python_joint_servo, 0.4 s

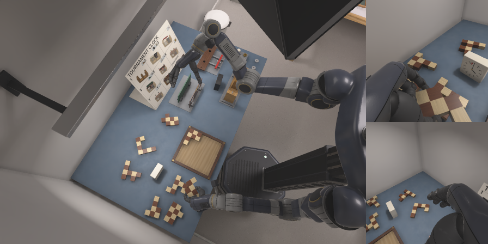R joints 16 71 5 56 48 -105 0, 625 -200 391, -19 61 -76, 95 30 0, 96, tips 15 -12 123, 21 106 124, 4 106 125, -13 107 122, -28 104 102. L joints 56 5 -51 106 3 -61 49, 522 224 112, 36 -42 -83, -75 -66 0, 29, tips 15 -16 124, 15 -75 125, 6 -45 63, -10 -43 56, -22 -41 51. Torso joints 640. Base. Camera 581 277 1208, 3 -34 -94, -99 -16 2
right.servo_j([0.285, 1.241, 0.089, 0.983, 0.831, -1.829, 0.004])
right.gripper.move(0.096)
right.move_thumb(0.015, -0.012, 0.123)
right.move_index(0.021, 0.106, 0.124)
right.move_middle(0.004, 0.106, 0.125)
right.move_ring(-0.013, 0.107, 0.122)
right.move_little(-0.028, 0.104, 0.102)
left.servo_j([0.969, 0.081, -0.886, 1.854, 0.048, -1.061, 0.862])
left.gripper.move(0.029)
left.move_thumb(0.015, -0.016, 0.124)
left.move_index(0.015, -0.075, 0.125)
left.move_middle(0.006, -0.045, 0.063)
left.move_ring(-0.010, -0.043, 0.056)
left.move_little(-0.022, -0.041, 0.051)
torso.move(0.640)
base.move(0.000, 0.000, 0.000)

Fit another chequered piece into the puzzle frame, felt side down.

right.servo_j([0.285, 1.241, 0.089, 0.983, 0.831, -1.827, 0.004])
left.servo_j([0.968, 0.083, -0.886, 1.853, 0.047, -1.062, 0.864])
left.gripper.move(0.013)
left.move_thumb(0.017, -0.038, 0.120)
left.move_index(0.018, -0.054, 0.120)
left.move_ring(-0.011, -0.044, 0.055)
left.move_little(-0.021, -0.041, 0.051)
base.move(-0.021, -0.053, 0.204)
